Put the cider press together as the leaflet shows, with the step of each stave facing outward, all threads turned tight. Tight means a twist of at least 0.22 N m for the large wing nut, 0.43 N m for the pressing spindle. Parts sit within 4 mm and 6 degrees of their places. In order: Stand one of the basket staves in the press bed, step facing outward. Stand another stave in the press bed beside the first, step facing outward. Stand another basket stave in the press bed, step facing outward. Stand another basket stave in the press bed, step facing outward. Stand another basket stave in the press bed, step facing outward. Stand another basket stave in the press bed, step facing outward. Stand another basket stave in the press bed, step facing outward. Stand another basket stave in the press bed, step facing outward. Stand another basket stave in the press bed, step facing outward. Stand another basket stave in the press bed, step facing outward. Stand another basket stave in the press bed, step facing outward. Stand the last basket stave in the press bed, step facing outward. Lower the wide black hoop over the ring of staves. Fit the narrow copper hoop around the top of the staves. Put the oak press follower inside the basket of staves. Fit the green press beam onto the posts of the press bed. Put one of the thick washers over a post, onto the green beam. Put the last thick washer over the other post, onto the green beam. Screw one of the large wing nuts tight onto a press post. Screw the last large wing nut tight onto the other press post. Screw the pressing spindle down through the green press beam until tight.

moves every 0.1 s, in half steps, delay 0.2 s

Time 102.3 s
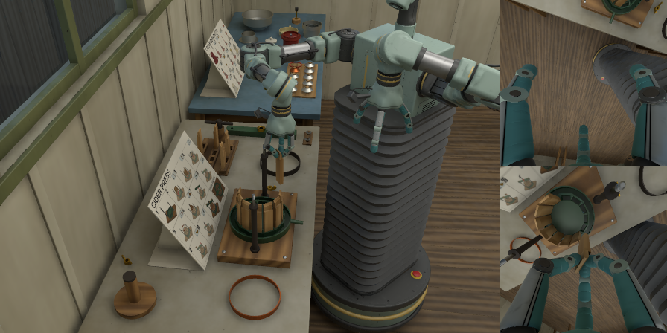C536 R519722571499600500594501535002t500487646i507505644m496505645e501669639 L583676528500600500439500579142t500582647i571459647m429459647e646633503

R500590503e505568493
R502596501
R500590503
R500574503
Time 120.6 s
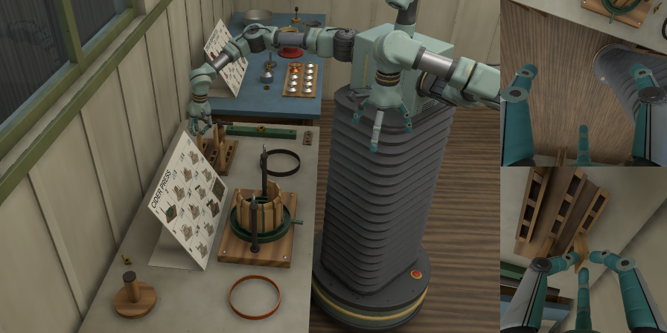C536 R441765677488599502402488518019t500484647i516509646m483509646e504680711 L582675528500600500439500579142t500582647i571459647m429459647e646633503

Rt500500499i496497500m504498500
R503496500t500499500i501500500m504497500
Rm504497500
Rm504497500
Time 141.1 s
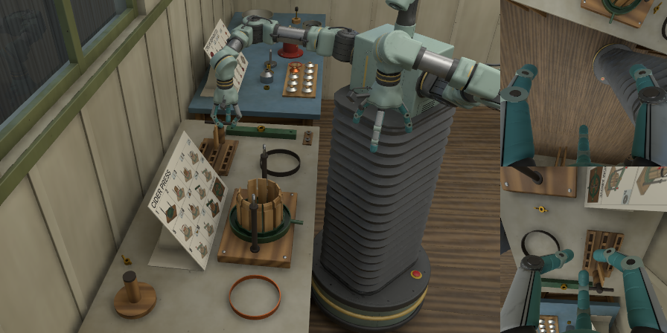C536 R473735644500600498416501554035t500474646i522513646m478513646e502670709 L583675528500600500439500579142t500582647i571459647m429459647e646633503

R459534618502468501500
R461536617502468501500
R462542613502470501500
R465552605502472501500
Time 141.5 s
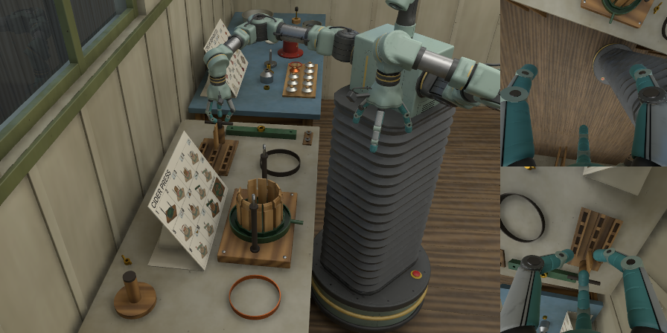C536 R465741664500600499407501537035t500474646i522513646m478513646e509672720 L583675528500600500439500579142t500582647i571459647m429459647e646633503

R475566578502480501500
R485574548502486501500
R495554521
R500526507
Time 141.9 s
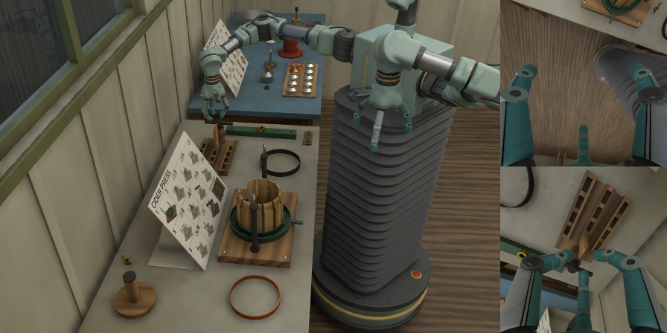C536 R458751683501600499402501521035t500474646i522513646m478513646e512675726 L583675528500600500439500579142t500582647i571459647m429459647e646633503

hold
hold
R504496501500500500500
hold
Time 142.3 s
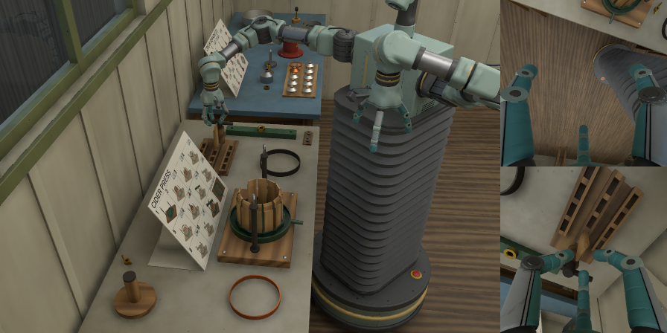C536 R457758686500600500402500518035t500474646i522513646m478513646e512677726 L582676528500600500439500579142t500582647i571459647m429459647e646633503

hold
hold
hold
R502494497
R503494495
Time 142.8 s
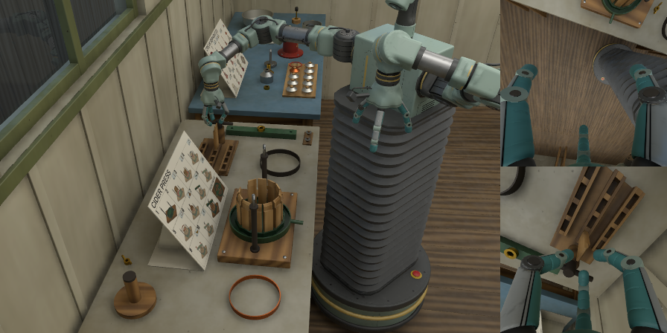C536 R458758686501600500402501518035t500474646i522513646m478513646e512677726 L582675528500600500439500579142t500582647i571459647m429459647e646633503

hold
hold
hold
R503510500t500503500i497498500m503498500
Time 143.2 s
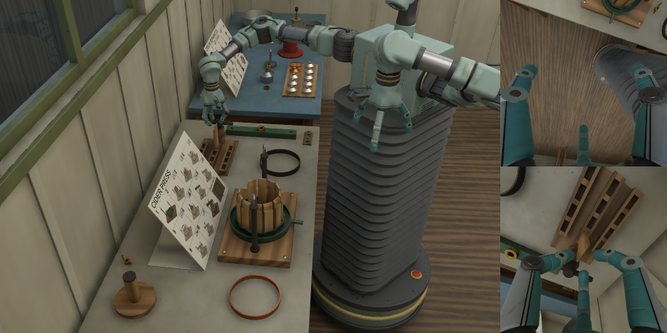C536 R458758685501600500402501518035t500474646i522513646m478513646e512677725 L583675528500600500439500579142t500582647i571459647m429459647e646633503

R503524500t500504500m504498500
R503536500t500504500i497498500m504498500
R503536500t500504500i496498500m504498500
R503524500t500504500i496498500m504498500
R503510500t500504500i496498500m504498500
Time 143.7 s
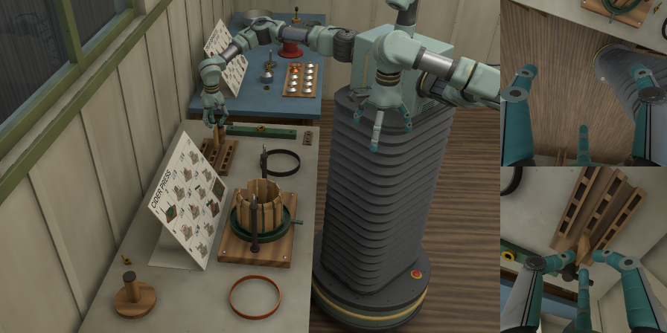C536 R458762685501600500402501518028t500478646i519511646m481511646e511678725 L583675528500600500439500579142t500582647i571459647m429459647e646633503

Rt500504500i496498500m504497500
Rt500504500i496498500m504497500
Rt500504500i496497500m504497500
Rt500504500i496497500m504498500
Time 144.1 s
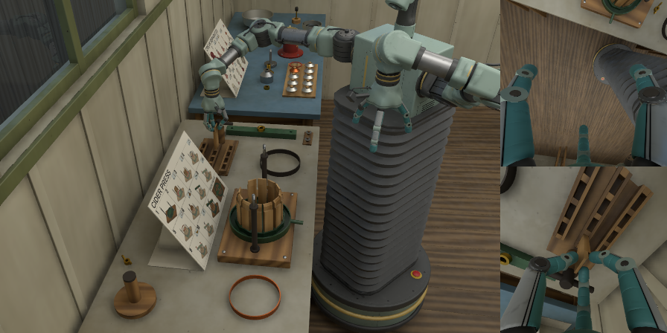C536 R458765685501600500402501518019t500483646i515509646m485509647e511679724 L582675528500600500439500579142t500582647i571459647m429459647e646633503

Rt500500501i496497500m504497500
Rt500499500i496497500m500500499
Ri495497500m499500500
Ri495497499
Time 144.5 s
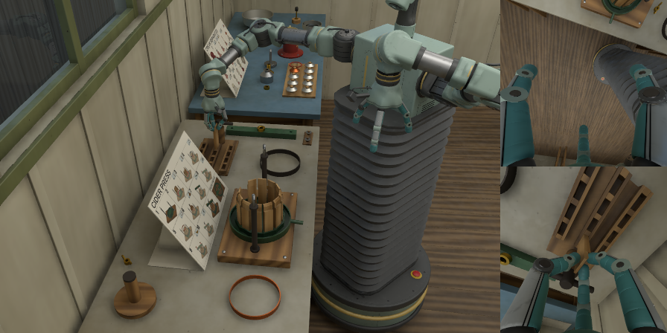C536 R458765685501600500402501518011t500485647i511507647m489507647e511679724 L583675528500600500439500579142t500582647i571459647m429459647e646633503

Rt500506497i494496496m505497497
Rt500516492i484490488m518490489
Rt500524486i476485479m527485479
Rt500525485i475483477m527484478
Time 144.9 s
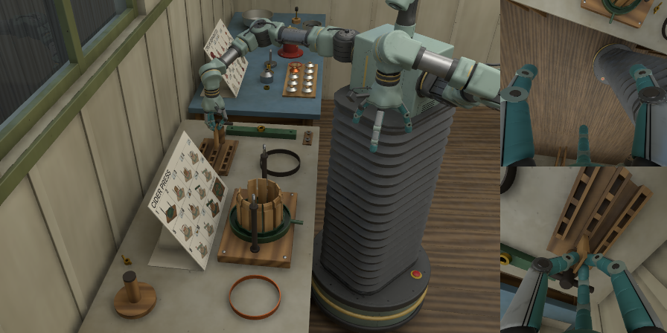C536 R458765685501600500402501518008t500484647i506505647m489506646e511679724 L582675528500600500439500579142t500582647i571459647m429459647e646633503

R503494500m525484478
R503488500i474483477
R503478500
R503462500
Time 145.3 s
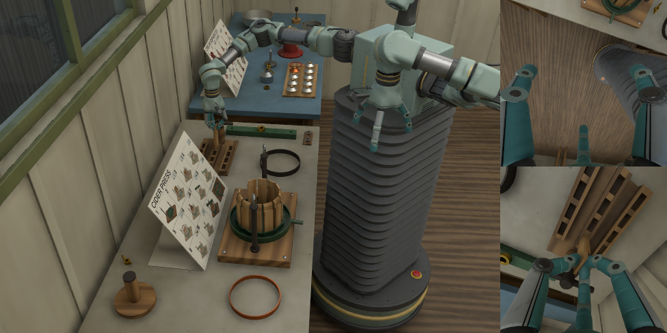C536 R458765685501600500402501518002t500487646i505505645m494505644e511679724 L582675528500600500439500579142t500582647i571459647m429459647e646633503

R503434500
R503404500
R503380500
R504370498
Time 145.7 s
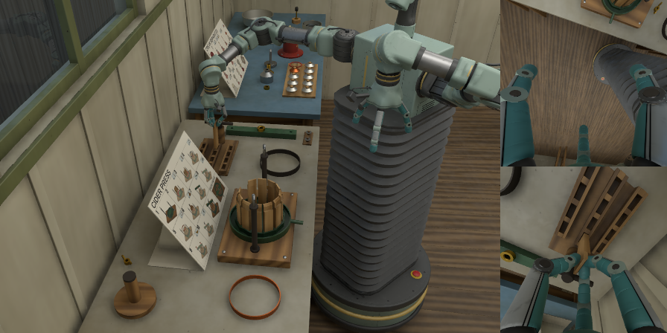C536 R458760685500600500402501518002t500487646i504505645m494505644e512678725 L582675528500600500439500579142t500582647i571459647m429459647e646633503

R504366491500502500500
R508372479
R516392450500506500500e485464477
R526420418502510501500
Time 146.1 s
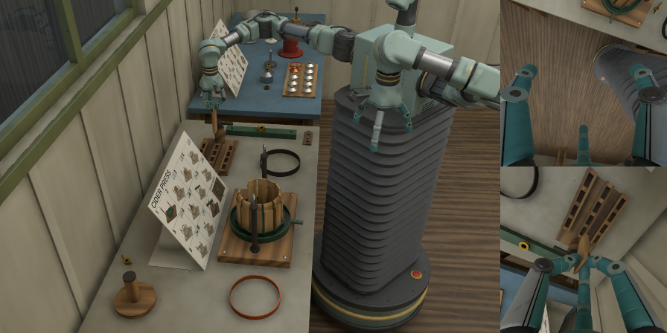C536 R458738685500600499402500518002t500487646i504505645m494505644e514673728 L583675528500600500439500579142t500582647i571459647m429459647e646633503

R532452393503514500500
R536476379501516498500
R537490374500518500500
R538494373500518500500
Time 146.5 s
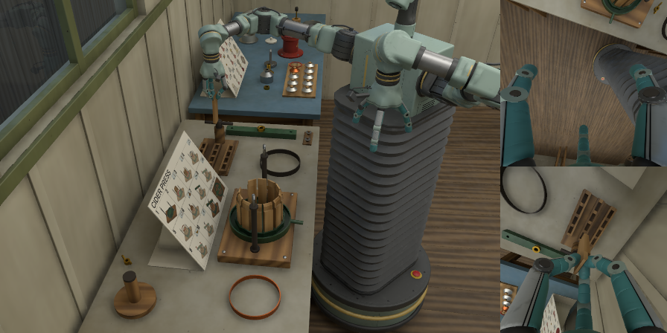C536 R461723673499600500403500523002t500487646i504505645m494505644e511667724 L582675528500600500439500579142t500582647i571459647m429459647e646633503

R537494374500516500500
R537494374498516499500
R538494373497516500500
R538496373497516500500
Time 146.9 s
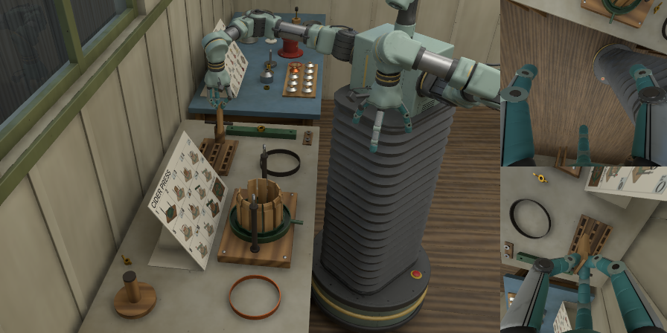C536 R467722651500600501406500533002t500487646i504505645m494505644e504666711 L582676528500600500439500579142t500582647i571459647m429459647e646633503

R538496373499516502500
R537496374500516500500
R537494374500516500500
R537494374500518500500
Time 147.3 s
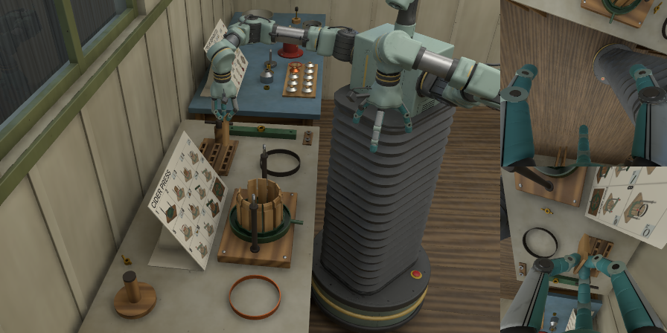C536 R473722628500600500409500542002t500487646i504505645m494505644e498665695 L583675528500600500439500579142t500582647i571459647m429459647e646633503

R539494376499518502500
R539494376499516502500
R536494376497516500500
R535494378498516499500
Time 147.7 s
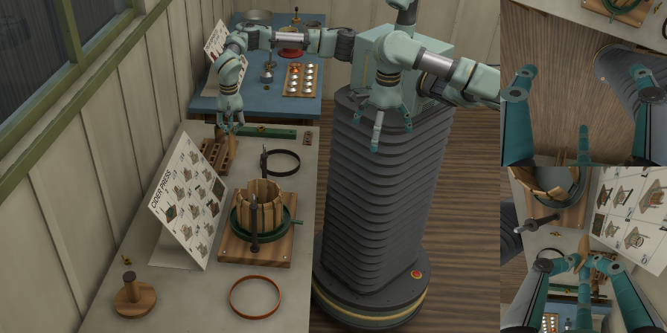C536 R479721606500600500415500552002t500487646i504505645m494505644e495665675 L583676528500600500439500579142t500582647i571459647m429459647e646633503

R533496387500516500500
R529496403500512500500
R521496439499508502500
R511496474
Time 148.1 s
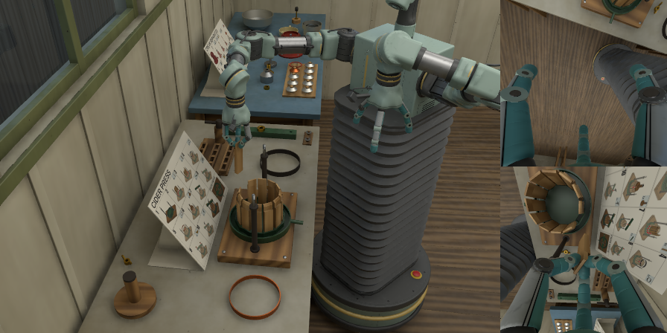C536 R485721584500600500420500560002t500487646i504505645m494505644e497664654 L583676528500600500439500579142t500582647i571459647m429459647e646633503

hold
hold
hold
R500498503
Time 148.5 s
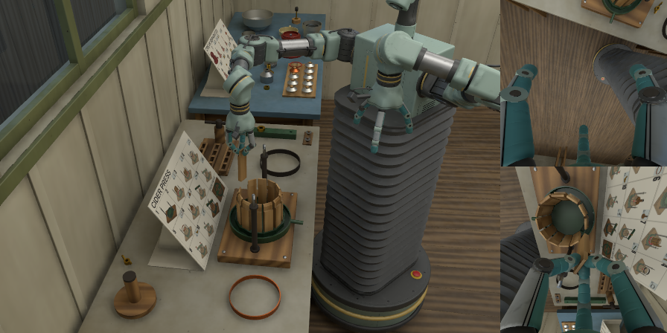C536 R488721576500600500422500563002t500487646i504505645m494505644e499664646 L583676528500600500439500579142t500582647i571459647m429459647e646633503

hold
R500498503
R499500504
hold
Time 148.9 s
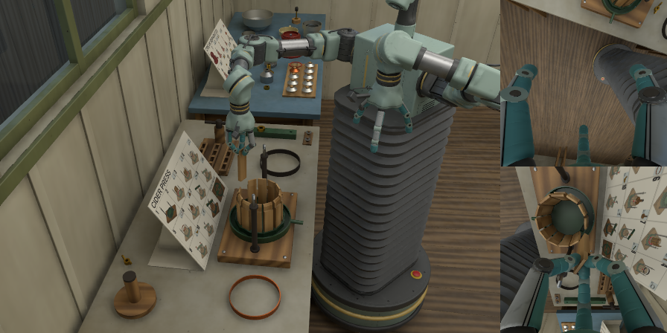C536 R487721576500600500422500563002t500487646i504505645m494505644e498664646 L583676528500600500439500579142t500582647i571459647m429459647e646633503

hold
hold
R500512503500500497500
R500528503
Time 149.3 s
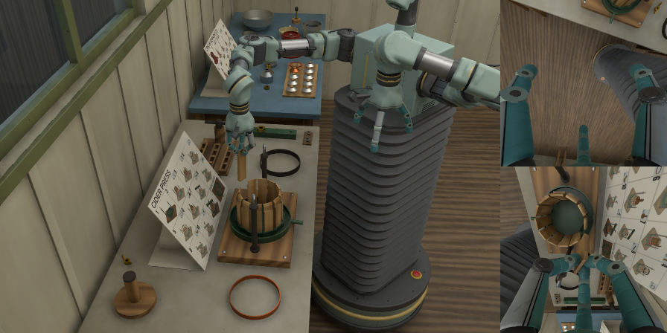C536 R487721576500600500422500563002t500487646i504505645m494505644e498665646 L583676528500600500439500579142t500582647i571459647m429459647e646633503

R500554503498498496500
R500574503
R500590503
R500596503e502570490
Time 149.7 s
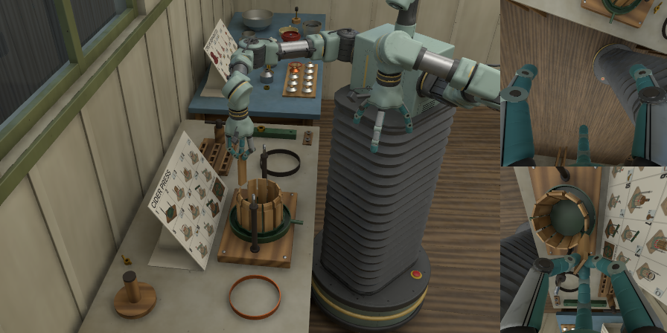C536 R487727576502600499422502562002t500487646i504505645m494505644e498668646 L583676528500600500439500579142t500582647i571459647m429459647e646633503

R500588503
R502574504
R502556504
R502542504
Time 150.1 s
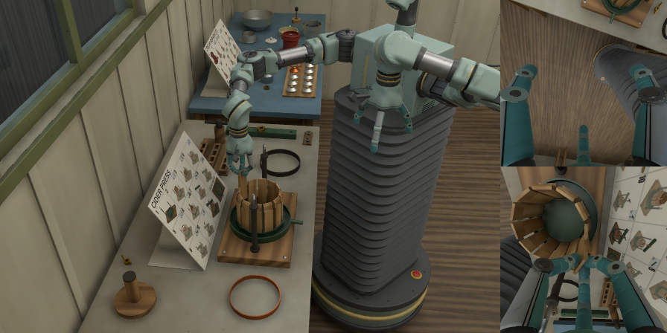C536 R487744576502600499422502562002t500487646i504505645m494505644e498679646 L583676528500600500439500579142t500582647i571459647m429459647e646633503

R502536501
R502532501
R502532501
R502530501
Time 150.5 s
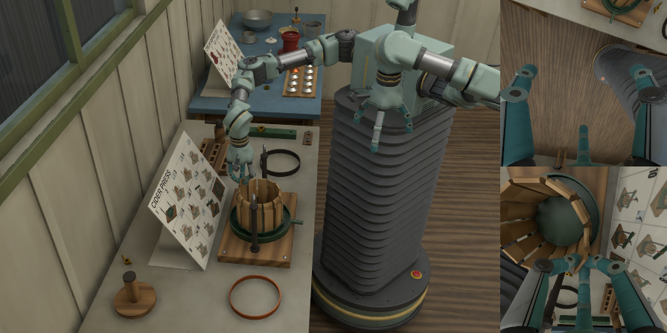C536 R487752576502600499422502562002t500487646i504505645m494505644e499684646 L583676528500600500439500579142t500582647i571459647m429459647e646633503

R502520501
hold
R502498504
R502498504
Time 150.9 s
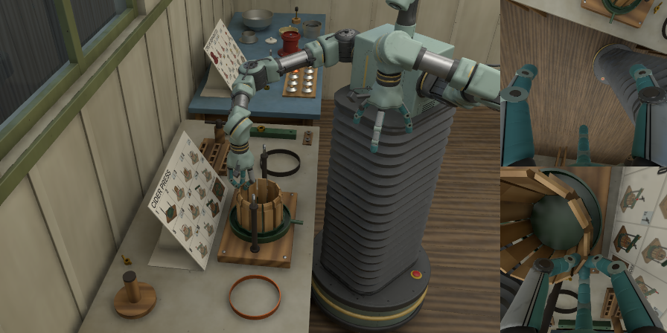C536 R487757576502600499422502562002t500487646i504505645m494505644e499688645 L583676528500600500439500579142t500582647i571459647m429459647e646633503

hold
Rt500518490i480487484m519488485 Lt500496500i496502500m504502500
R500500503t500506497i493495495m507496496 Lt500488500i489506500m511506500
Rt500499500i501500500m499500500 L500500503t500488500i490506500m510506500
Rt500498500i502501500m498501500 Lt500490500i491506500m509506500
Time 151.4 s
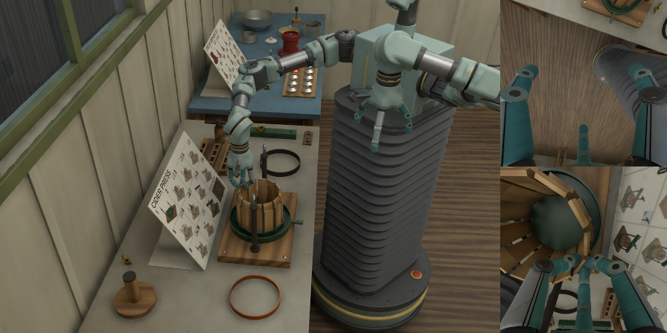C536 R487757576502600499422502562002t500487646i505505645m494505644e499688646 L583676528500600500439500579142t500579647i568461647m432461647e646633503

R503494502t500497500i502501500m497501500 L500500503500496500500t500494500i491506500m509506500
R502468501t500497500i503502500m497502500 L500506500497476498500t500495500i490505500m510505500
R504438501500504500500t500489500i515507500m489505501 L500518497495452494500t500495500i490505500m510505500
R513412499502520501500t500491500i514506501m489505501 L500528493491430491500t500494500i490505500m510505500
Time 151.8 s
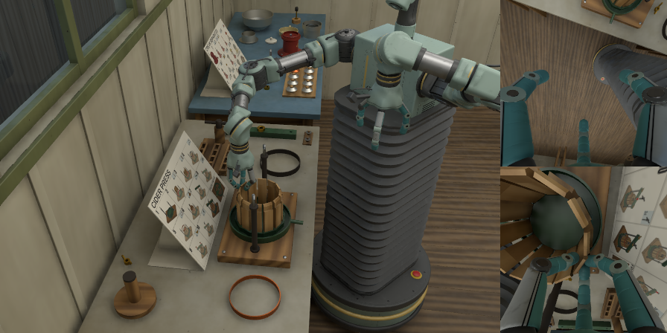C536 R487757576502600499422502562009t500483646i507506645m491506645e499688646 L583676528500600500438500579113t500566647i555469647m445469647e646633503

R528408495505540503500t500495500m491504501 L499534492491420489500t500492500i490506500m510506500
R540424492508564506500m495503501 L497536490492414487500t500492500i490506500m510506500
R551446487511578508500e511480464 L498538489495412487500t500491500i490506500m510506500
R555464485513586506500e515492454 L496540488498410486500t500492500i490506500m510506500
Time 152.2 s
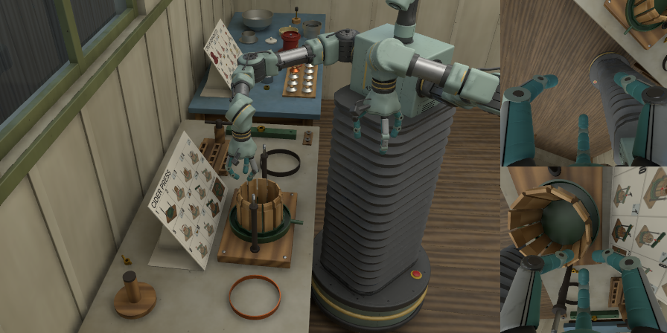C536 R489743575500600500432500573032t500475646i520512646m481511646e498680646 L582681526507600497412507547089t500558647i543475647m457475647e644635503

R555472485514588505500e518498447 L498540486498412486500t500492500i489506500m511506500
R555472485514588505500m499500500e520496451 L496538488500412486500t500489500i489506500m511506500
R554476486515590503500 L498538489502412484500t500488500i489507500m511507500
R554474486514590500500 L498536489503412485500t500488500i489507500m511507500
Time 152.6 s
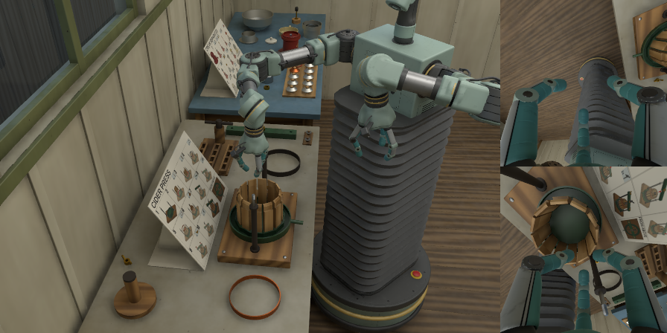C536 R498737573499600508477492597033t500475646i521512646m479513646e500677640 L582688524516599501401516495063t500547647i531482647m469482647e639640501

R554478486514590498500 L499540487505412486500t500487500i489507500m511507500
R554476486513588495500 L499540487508412489500t500487499i493504499m507504499
R554476486513588495500 L499538487510410490500t500487499i494503499m506503499
R554474489513588492500 L499538487511410491500t500487500i496502500m504502500
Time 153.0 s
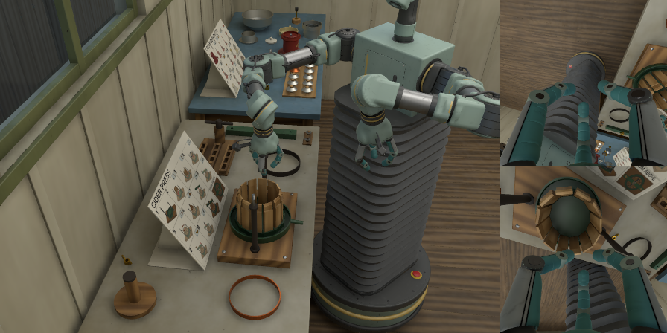C536 R508733570506599516531483594034t500475646i521512646m479513646e503677632 L582696521521597514420525446033t500531647i518490647m482490647e637646499

R554476489511588491500 L501538488511412491500t500497499i495503498m505503498
R551474490508588489500 L501538488512412494500t500487493i480512488m520512488
R551476490509588487500 L501536488513412495500t500497499i497502498m503502498
R550476491508590486500 L501538488514412498500t500486495i487507492m513507492
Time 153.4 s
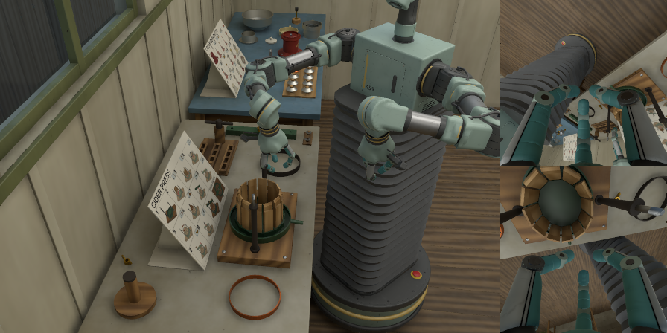C536 R518729567519597517573475563034t500475646i521512646m479513646e506679628 L581703519514594531461534414015t500519646i512493646m488493646e641657496

R552476492505590486500 L502538490514412500500t500480489i476512481m524512481
R552476492502590487500e499556519 L502538490515410503500t500504503i505496504m495496504
R552474492500588486500e501558520 L502536490515412503500i508494505m492494505
R555474492499588484500 L503534492514416505500i508494504m492494504
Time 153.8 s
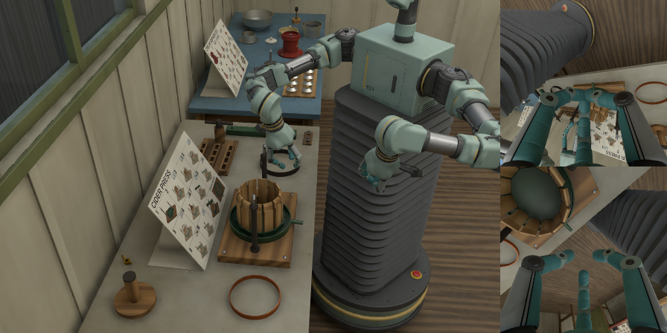C536 R527725564533594506593466516034t500475646i521512646m478513646e506687629 L581710517495591542510542410000t500509642i505499642m495499642e651669494

R555474492497588483500 L502528494511428505500
R555476492496590485500e516570516 L501518498507452505500
R553476491493590485500e515558513 L500508500503476502500i500499500m500499500
R550476491492584487500e512542511
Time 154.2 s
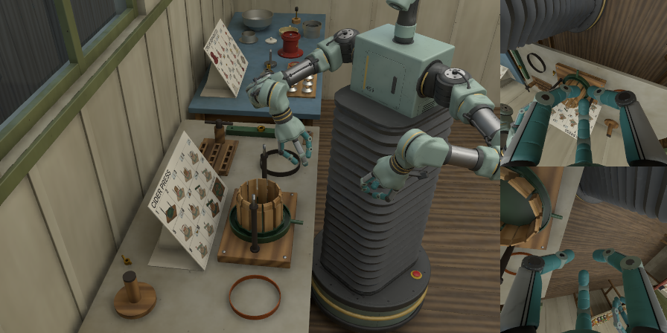C536 R537721562539591485585458467034t500475646i521512646m478513646e507698633 L580716515472587541549549428014t500515646i513493646m487493646e664678495

R543480494492572490500e509530509 Lt500499500
R530486499495548494500e505516503
R516492502
hold
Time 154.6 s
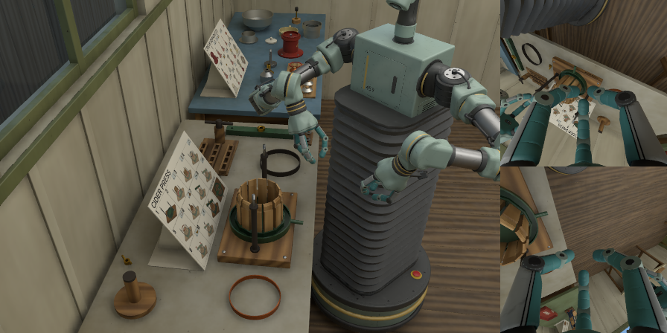C536 R545717559532587463557451434034t500475646i521512646m478513646e509707635 L580717514469587540553550432015t500515646i513492646m487492646e667679495

hold
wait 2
L501496506
L500496507
hold
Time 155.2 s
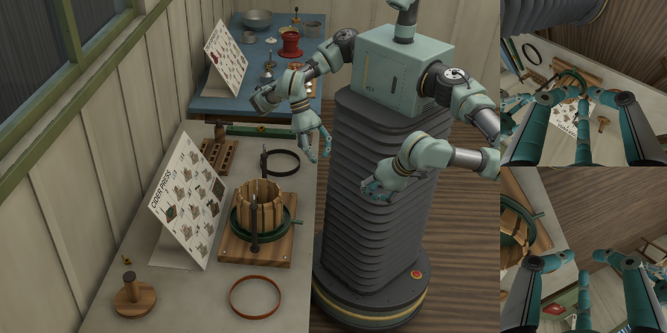C536 R546717559530587461553450431034t500475646i521512646m478513646e509708635 L580717514469587540553550432014t500515646i513492646m487492646e667679495

hold
hold
hold
B500501497
B500502491
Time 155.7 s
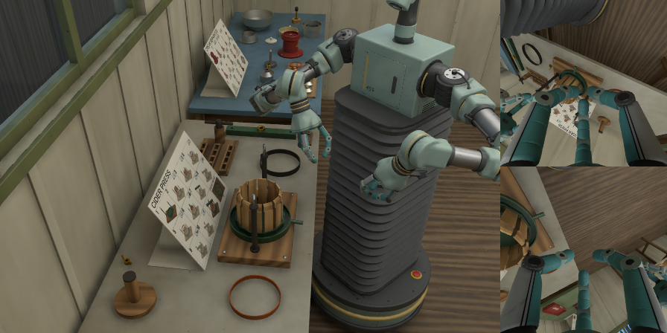C536 R546717559530587461553450431034t500475646i521512646m478513646e509708635 L580717515469587540553550431014t500515646i513492646m487492646e667679495

B500504483
B500505476
B500506469
B500508462
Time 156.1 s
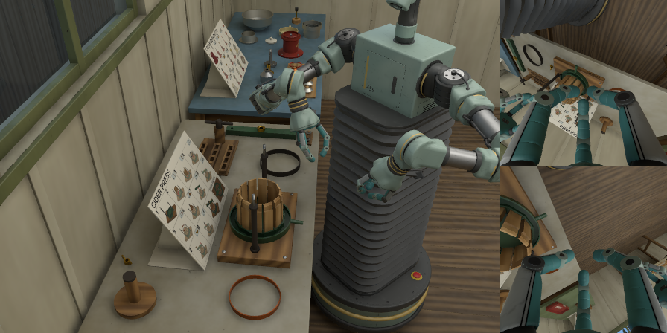C536 R544717561529587460551450430034t500475646i521512646m478513646e510708638 L577717516471587541551550430014t500515646i513492646m487492646e664679494

B500510455
B500511449
R502498504 B501512444
B501513438
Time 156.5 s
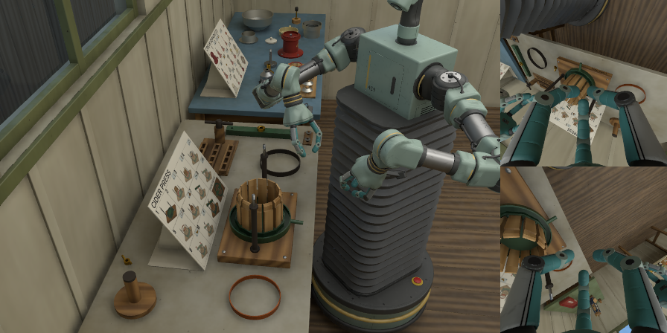C536 R538717568524587457542450424034t500475646i521512646m478513646e513708647 L565717519476587544542550424014t500515646i513492646m487492646e651679488

B501514433
B500515429
B501516425
B501517421
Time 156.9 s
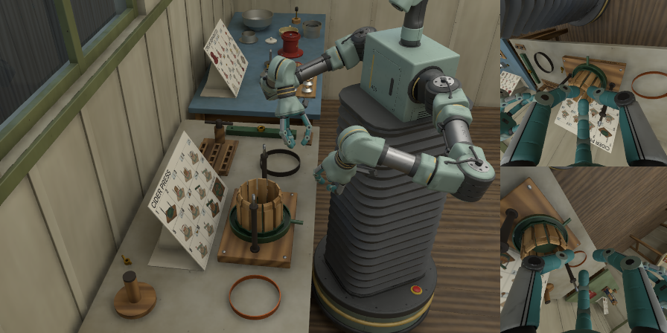C536 R531717581516587453528450418034t500475646i521512646m478513646e519708663 L548717528484587548528550418014t500515646i513492646m487492646e628679482

B501518418
B501518415
B501518413
B501518412
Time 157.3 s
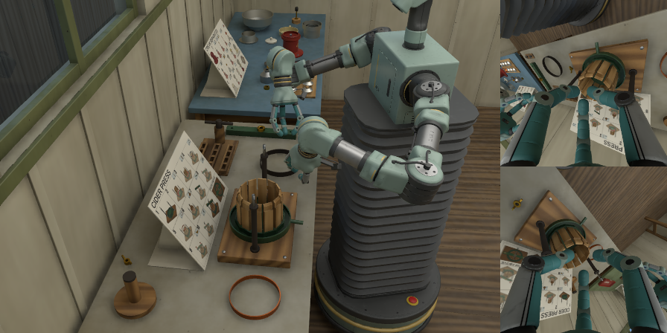C536 R525717598505587450508450414034t500475646i521512646m478513646e532708680 L530717543495587550508550414014t500515646i513492646m487492646e597679479

B501519412
B501519412
B501519412
B501518413
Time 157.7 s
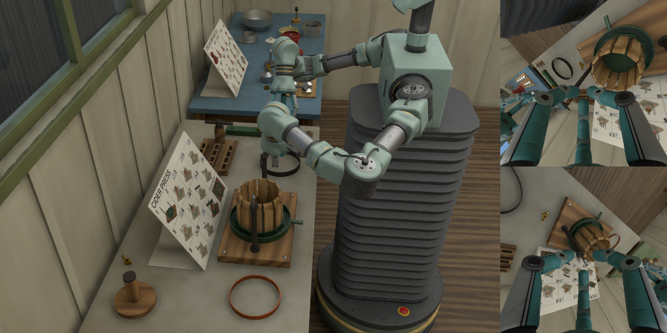C536 R523717619492587451486450414034t500475646i521512646m478513646e551708696 L514717564508587549486550415014t500515646i513492646m487492646e563679485

B501518415
B501518418
B501517420
B501516423
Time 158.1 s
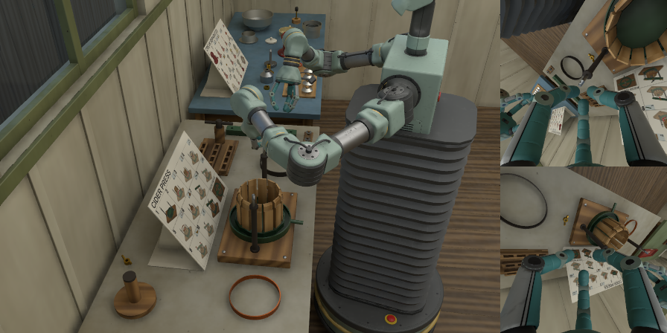C536 R526717639480587454465450421034t500475646i521512646m478513646e573708707 L504717587520587546465550421014t500515646i513492646m487492646e531679500

B501515428
B501515432
B501514437
B500512442
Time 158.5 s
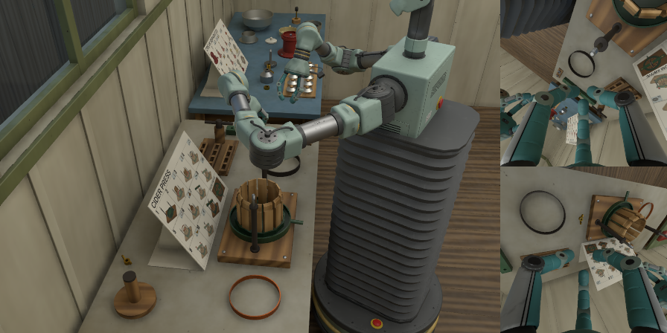C536 R533717655471587460449450430034t500475646i521512646m478513646e594708711 L500717610530587540449550430014t500515646i513492646m487492646e507679518

B500511449
R504496501 B500510454
B500509461
B500507467
